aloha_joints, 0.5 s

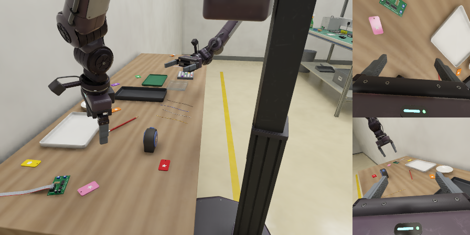R joints -13 70 -49 101 8 51 -145, 324 -179 171, 38 92 -7, 92 -38 -4, 110. L joints 27 91 -67 120 -38 -17 -16, 340 352 136, 23 -11 -97, 79 -56 26, 110. Torso joints 930. Base. Camera -82 790 456, 34 -82 -46, -92 -39 1
[0.476, 1.592, -1.175, 2.101, -0.659, -0.294, -0.284, 1.00, -0.226, 1.225, -0.848, 1.754, 0.145, 0.882, -2.530, 1.00, 0.930, 0.000, 0.000, 0.000]

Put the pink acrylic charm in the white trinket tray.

[0.933, 1.623, -1.509, 2.197, -1.044, -0.529, 0.038, 1.00, -0.232, 1.229, -0.841, 1.761, 0.145, 0.880, -2.528, 1.00, 0.928, 0.000, 0.000, 0.000]
